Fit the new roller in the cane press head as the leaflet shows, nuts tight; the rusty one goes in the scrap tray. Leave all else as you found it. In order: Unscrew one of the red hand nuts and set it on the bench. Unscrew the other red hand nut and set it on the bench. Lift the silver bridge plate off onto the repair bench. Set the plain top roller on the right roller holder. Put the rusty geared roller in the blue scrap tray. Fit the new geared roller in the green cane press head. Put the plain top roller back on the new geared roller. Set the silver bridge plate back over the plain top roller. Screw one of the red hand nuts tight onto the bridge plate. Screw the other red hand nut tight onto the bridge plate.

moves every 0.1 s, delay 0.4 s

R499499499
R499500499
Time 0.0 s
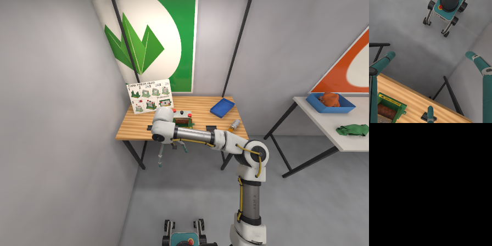C549 R477666339500600500400500498175t500404700i583548700m417548700e562609306

hold
Re501499500
Re501496500
Re501494500
Re501493500
R499501499e501492500
Re502491499
Re502489499
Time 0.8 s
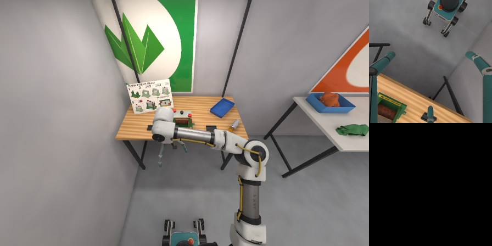C549 R477668340500600500400500498175t500404700i583548700m417548700e562609307

Re502488499
Re502487499
Re502487500
Re501486500
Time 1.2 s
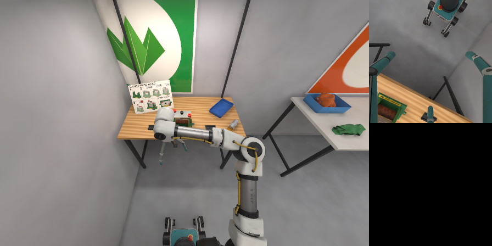C549 R477674347500600500400500498175t500404700i583548700m417548700e562613313

Re501486500
Re501487500
Re501488501
Re502487501
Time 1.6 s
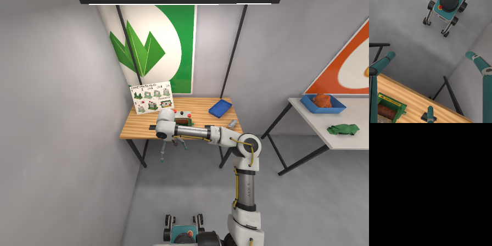C549 R477683353500600500400500498175t500404700i583548700m417548700e562616320

Re501486501
Re501486501
Re501487502
Re501486502
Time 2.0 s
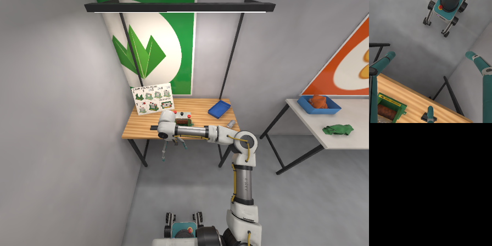C549 R477690358500600500400500498175t500404700i583548700m417548700e562618324

Re501486502
R499498498e501486502
Re501487502
Re501487502
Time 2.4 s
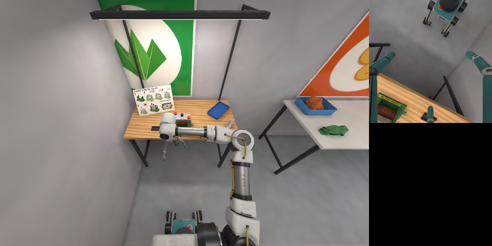C549 R477700362500600500400500498175t500404700i583548700m417548700e562623329

Re500489502
Re500491502
Re500494502
hold
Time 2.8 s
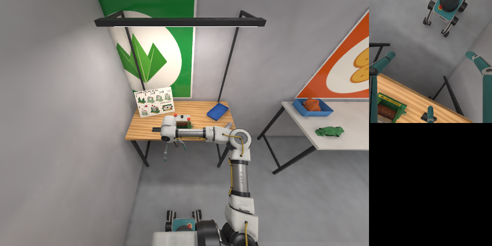C549 R477707364500600500400500498175t500404700i583548700m417548700e562626332

R499498499e501497501
hold
hold
hold
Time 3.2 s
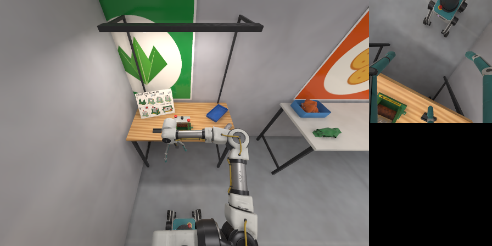C549 R477713365500600500400500498175t500404700i583548700m417548700e562629333

hold
B502500500
B507500500
B516500500
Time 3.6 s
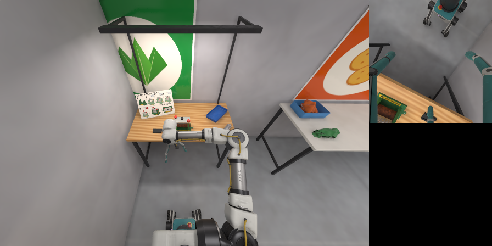C549 R477714366500600500400500498175t500404700i583548700m417548700e562630334

B526499500
B536499500
B545499501
B552499501
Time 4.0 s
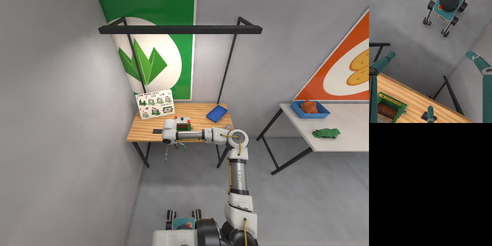C549 R477714366500600500400500498175t500404700i583548700m417548700e562630335

B558498501
B564498500
B569499500
B572499500
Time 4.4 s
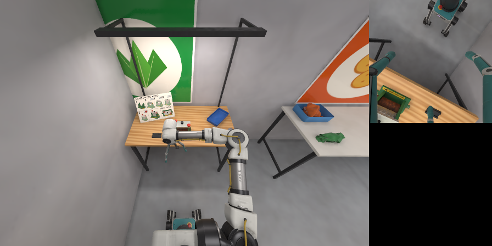C549 R477714366500600500400500498175t500404700i583548700m417548700e562630334

B573499501
B573498501
B572498501
R499499498 B570498501
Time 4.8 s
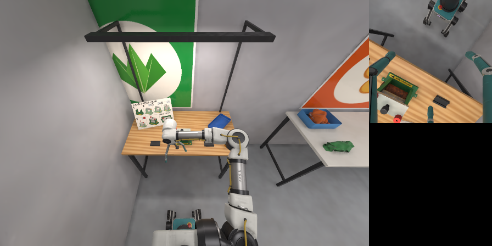C549 R477714366500600500400500498175t500404700i583548700m417548700e562630334

B567499501
B562499500
B556499500
B549499500
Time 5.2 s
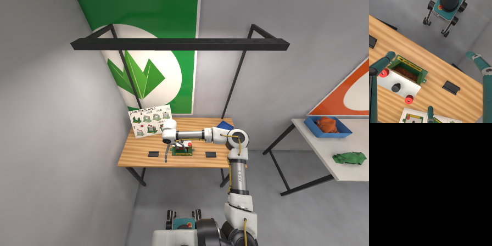C549 R477714365500600500400500498175t500404700i583548700m417548700e562630330

B541499501
B533499501
B523499500
B513500500
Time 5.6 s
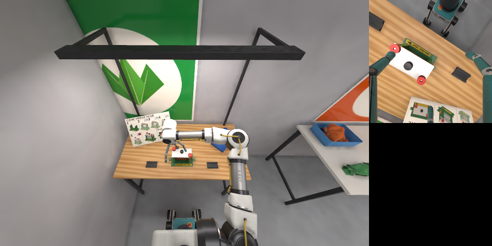C549 R477714365500600500400500498175t500404700i583548700m417548700e562630333

hold
hold
hold
hold
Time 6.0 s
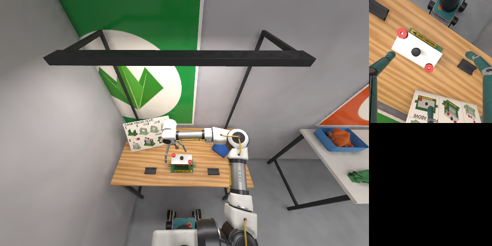C549 R477714365500600499400500498175t500404700i583548700m417548700e562630332

hold
hold
hold
R498502499500513500500t500504500i496498500m504498500
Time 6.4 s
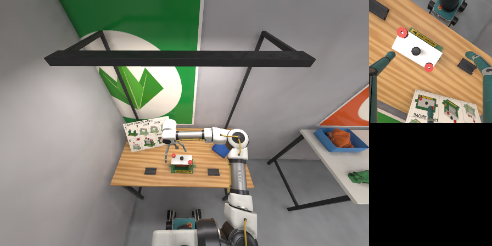C549 R477714366500600500400500498175t500404700i583548700m417548700e562630334

R498505500500527500500t500510500i492495500m508495500
R498507501500538500500t500512500i490494500m510494500
R498508501500542500500t500511500i490495500m510495500e495495499
R498508501500543500500t500511500i490495500m510495500
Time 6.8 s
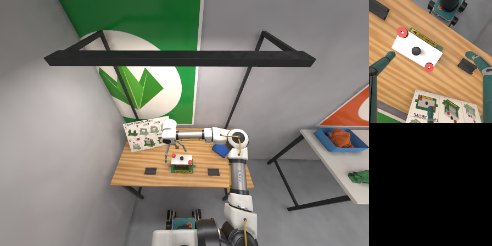C549 R477714366500600500400500501175t500405700i582547700m418547700e562630334

R497508501500543500500t500511500i491495500m509495500
R498508501500542499500t500511500i491494500m509494500
R497508501500542500500t500511500i491494500m509494500
R498508501500542500500t500511500i491494500m509494500e494494499
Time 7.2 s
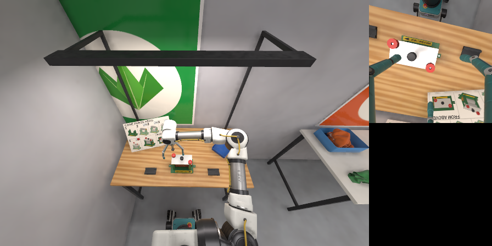C549 R476717366500600500410500544145t500421700i568540700m432540700e561628333

R498508501501543500500t500511500i490495500m510495500
R498508501501543500500t500511500i490495500m510495500
R498508500500543500500t500511500i490494500m510494500
R498509500500543500500t500512500i490494500m510494500
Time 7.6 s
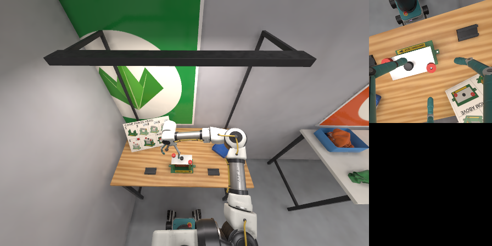C549 R476720367500600499441500580116t500437700i556532700m444532700e559627333

R498508500500540500500t500504500i495497500m505497500e494495499
R498505499500529500500t500519497i476486496m524486496
Rt500502500i497498500m503498500
R499500499
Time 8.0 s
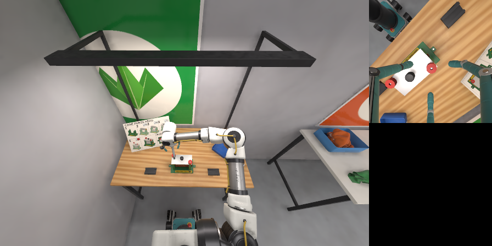C549 R476723368500600500485500599086t500452700i543525700m457525700e557626333

hold
hold
hold
hold
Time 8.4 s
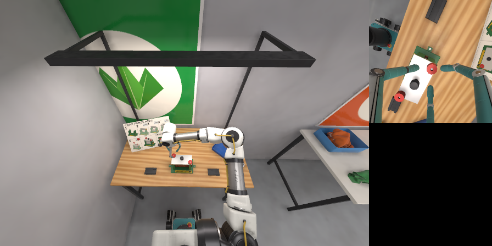C549 R475725368500600500511500599069t500458700i535520699m465520699e556624333

hold
R498498498
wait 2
R499504499501507500500t500504499i496498499m504498499
R500509500501514500500t500512498i485492497m515492497
R500514501500519499500t500504500i496498500m504498500
R500515501500519499500t500507499i492495499m509495499
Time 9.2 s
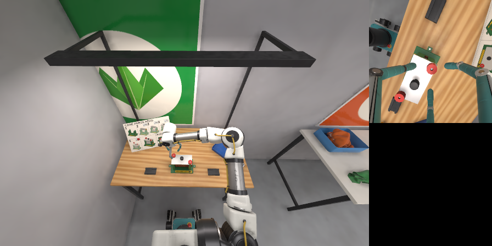C549 R475725368500600500511500599074t500456700i538522700m462522700e556624332

R499515501500515500500t500499501i503502501m497502501
R499515501t500501501i500500501m500500501
R500516500500504500500t500501500i498499500m502499500
R499516499t500509498i489493498m511493498
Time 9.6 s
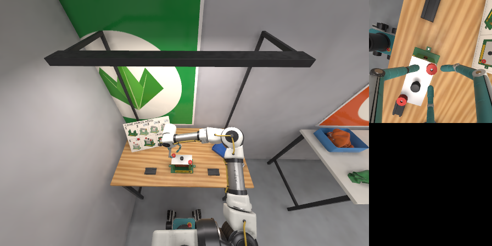C549 R476728368500600500525500597057t500464699i529517699m471517699e555625333

R499515499t500501500i499500500m500499500e497507502
R498513499t500509499i491495498m509495498
R499511499t500500501i503501501m497502501
R499508499t500505499i494496499m507496499
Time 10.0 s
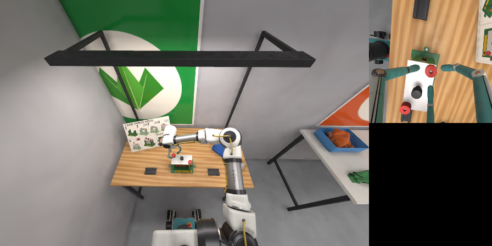C549 R476734369500600500535500594046t500469698i525514698m476514698e554628334

R499505499t500497501i505503502m495503502
hold
hold
Rt500502500i498499500m502499500
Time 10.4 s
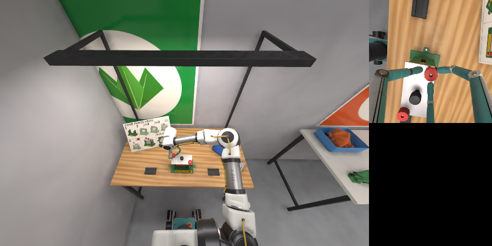C549 R476737369500600500535500594039t500473699i522512698m478512698e553629334

Rt500508500i492495500m508495500
Rt500511500i490494500m510494500
Rt500502500i496498499m504498499
Rt500507497i487493495m514492495
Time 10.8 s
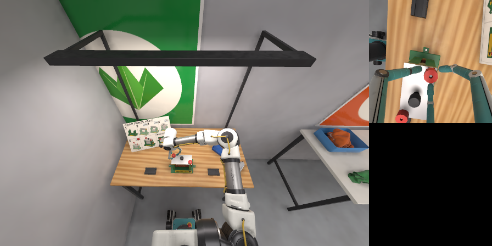C549 R476738369500600500535500594045t500471699i525514700m475514700e553629334

Rt500517493i476486489m526485489
Ri476486490
Ri476486490m526485489
hold
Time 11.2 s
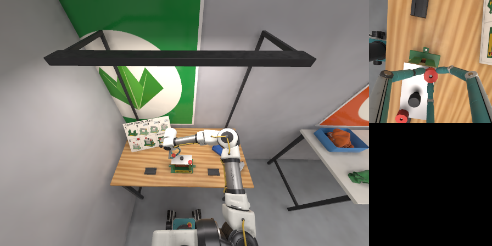C549 R476738369500600500535500594031t500478699i519511699m480511700e553629334

hold
R499499498500486500500
R499499498500470500500
R499499498500450500500e507511503
R499498498500436500500
R499498499500427500500e507513503
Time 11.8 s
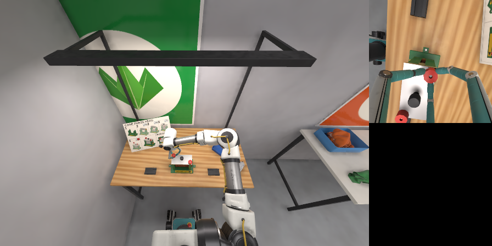C549 R476739369500600500535500594027t500481698i517510698m481511699e553630334

R499498499500422500500t500516494i475486489m527485488
R499498499500421500500t500518494i475486489m530484487e506514503
R499498499500421500500t500521493i471484487m533483485
R498498499500421500500t500524491i468482484m536481482e504513503
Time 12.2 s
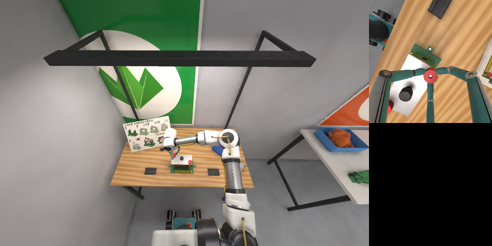C549 R476739369500600500481500598027t500481698i517510698m481510699e555634335

R498498499500421500500
R498498499500421500500m536481483e503510502
R498498499500421499500
R498498499500420499500e503509501
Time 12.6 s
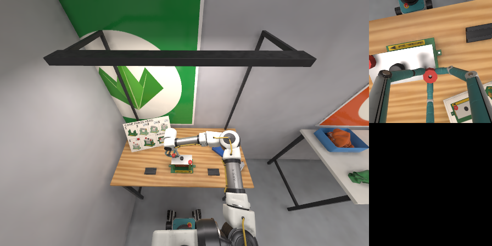C549 R476739368500600500412500547027t500480697i516509698m481510699e557638336

R498498499500420500500
R497498499500420500500e503508501
R497498499500421500500
R497498498500421500500i467484485m534481484
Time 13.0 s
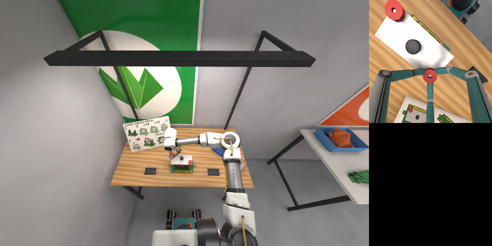C549 R476739369500600500408500461026t500480697i517508698m482510698e558642337

R497498498500421500500e502508501
R497498498500421500500
R497498498500420500500e503505500
R497498497500420500500i466484484m534479483
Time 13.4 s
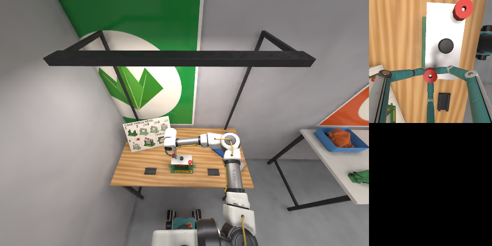C549 R475739369500600500473500404026t500480697i517508698m483510698e559645337

R497498497500424500500t500518494i474488489m526484489e503505500
R497498497500444500500t500506498i491496497m509495497
R497498497500468500500t500499500i501500500m500501500
R498498497500487500500t500499500m499501500
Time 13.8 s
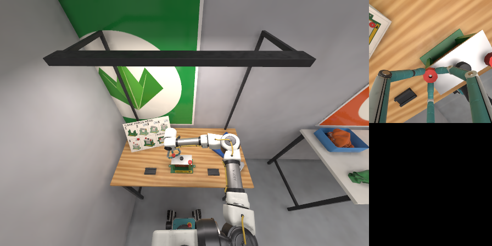C549 R476739369500600500558500419026t500480697i517508698m483510698e559647337

Rt500498500i501500500m499500500
R499499498t500498500m498500500
Rt500497500i501500499m497501500
Rt500498500
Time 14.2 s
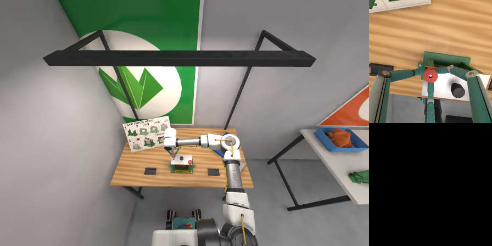C549 R475738369500600500594500465030t500479697i520510699m482512699e560647337

Rt500499500
R499499499500513500500t500501500
R499499499500536500500
R499499499500559500500e499497500
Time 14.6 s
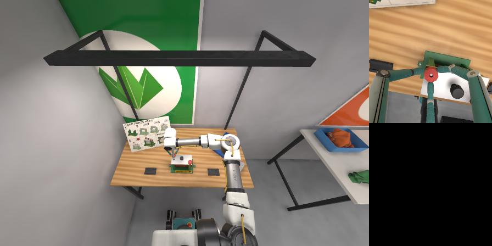C549 R475738369500600500594500467036t500476698i522511698m479512699e560647338

R500499499500572500500
R499499499501577500500e499492499
R499499499501578500500
R499499499500578500500t500498501i502502501m498501500e498492499
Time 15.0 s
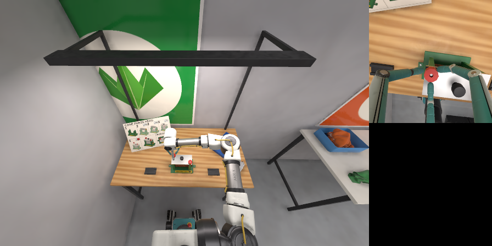C549 R475738369500600500585500448036t500476698i522511698m478513699e560647338

R499499499500578500500t500496501i502503501m497501500
R499499499500578500500t500496501i502503501e497491499
R499499499500579500500t500497501
R499499499500579500500m499501501e496491499
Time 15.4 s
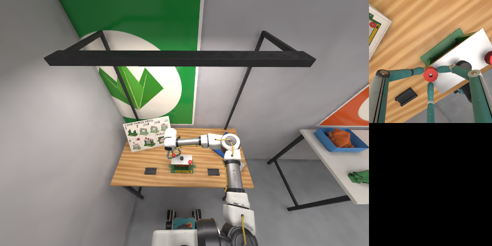C549 R476738369500600501516501401036t500476698i522511698m478513699e560645337

R500500499500579500500
R500499499500578500500i501501500e497489498
R499499499500578500500
R499499499500578500500
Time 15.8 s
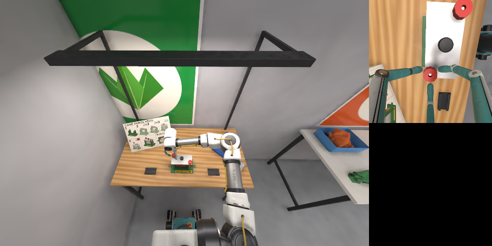C549 R476738369500600500434500425043t500472699i524514699m476514699e559642337

R499499499500578500500e497490498
R499499499500578500500
R500499499500578500500e495486497
R499499499501578500500
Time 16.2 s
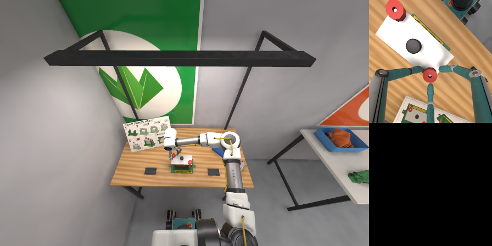C549 R476738369500600500400500503045t500471699i525515699m475515700e557639337

R499499499501579500500
R499499499500579500500e494487497
R499499499500579501500
R499499499500578501500e492484496
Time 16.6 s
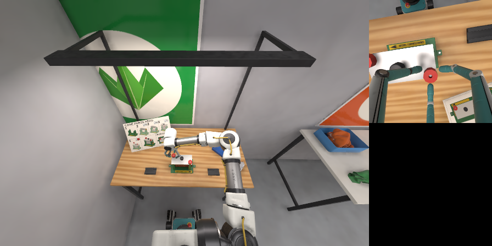C549 R476739369500600500439500579045t500471699i525515699m475515700e556635336

R499500499501578500500
R499499499500565500500t500505500i496497500m505497499
R500499499500543500500t500511500i491495500m510494499
R499499499500521500500t500511500i490494500m510494500
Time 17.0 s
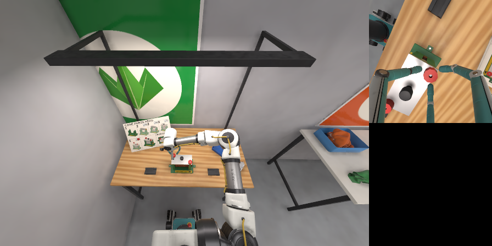C549 R476739369500600500523500597045t500471699i525515699m475515700e554630335

Rt500502499i497498499m504498499
Rt500505498i493496497m509495497
Rt500510496i487494495m513492494
R499499499
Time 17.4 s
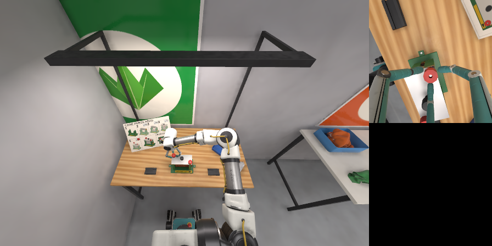C549 R476739369500600500579500561031t500479700i519511699m481511699e552627334

Rm513492495
R499498499500496500500i487494495m513491495
R499498499500476500500i486494495e503504501
R499498499500452500500t500510497m514491495
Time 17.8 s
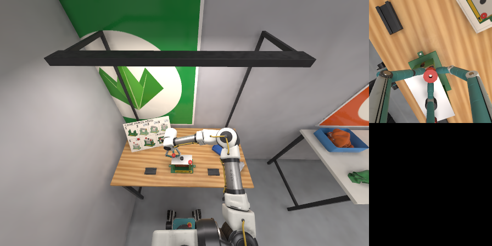C549 R476739369500600500581500559028t500480698i518510699m482511699e551627334

R499498499500434500500i486493496m515492495e508514504
R499498499500425500500t500511497i487492496m516492495
R499498499500423500500i487491495m517492494e509516504
R499498499500422500500i486491495
R499498499500422500500t500513496i484490494m520491493e507514503
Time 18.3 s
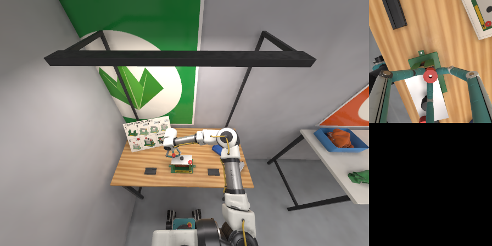C549 R476739369500600500559500580028t500480698i517511698m481509699e553629334

R499498499500422500500i483490494
R499498499500422500500e505513503
R499498499500422500500
R499498499500422500500e504510502
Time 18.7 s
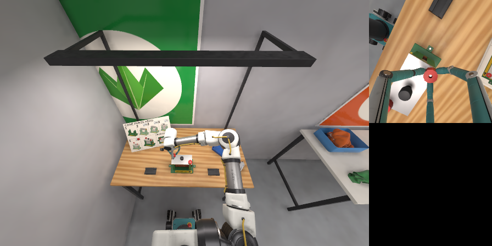C549 R476739369500600500477500597028t500480698i517510698m481510699e556634336

R499498499500422500500
R499498499500422500500
R498498499500422500500e503512502
R498498499501422500500
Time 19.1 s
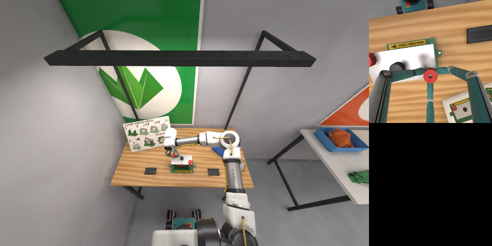C549 R476739369500600500411500545027t500480698i518510699m482510699e558639336

R499498499501421500500e502506501
R498498499501421500500
R499498499500422499500
R498498499500422499500e502510501
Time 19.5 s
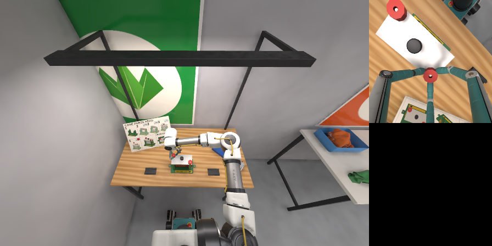C549 R476739369500600500409500460027t500480698i518510699m482510699e559642337

R499498499500422499500t500510497i485492495m516492494e501508501
R499498498500422500500t500511497m517491494
R499498498500422500500t500513496i482490493m519490493e504506500
R499499498500422500500
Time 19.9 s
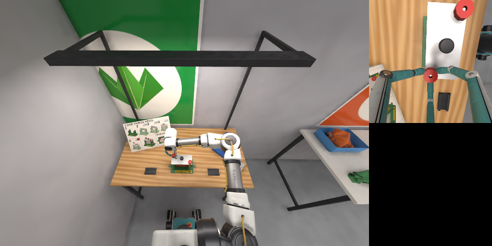C549 R476739369500600500473500404027t500480698i518510699m482510699e560645337

R499498499500425500500t500510497i487493495m515493495e503505500
R499498498500445500500t500503499i496498499m505497499
R499498499500468500500t500499500i501500500m499500500
Rt500499500i501500500m499501500
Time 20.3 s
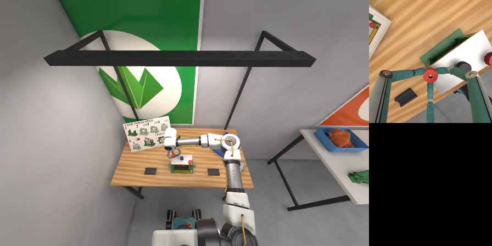C549 R476738369500600500557500418027t500480698i518510699m482510699e560647337

Rt500498500i502501500m499501500
Rt500498500i502501500m499501500
Rt500495500i504502500m496503500
Rt500495501i504502501
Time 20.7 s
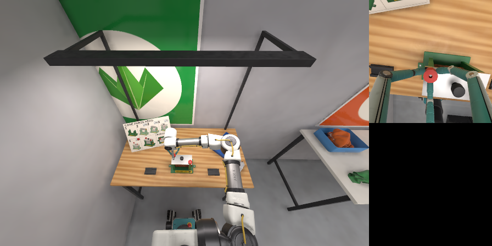C549 R476738369500600500593500464031t500479698i519511699m480510699e560648338

Rt500496501
R499499498500513500500i502501500m499501500
R499499498500536500500t500499500e499498500
R499499498500559500500t500499500
